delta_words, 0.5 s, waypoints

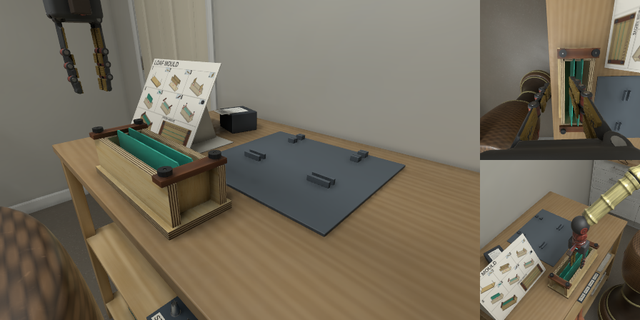R -325 77 608, 0 100 0, 71 0 71, 42. Base. Camera 325, -1 40 92, 100 1 0

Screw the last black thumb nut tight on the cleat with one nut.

done
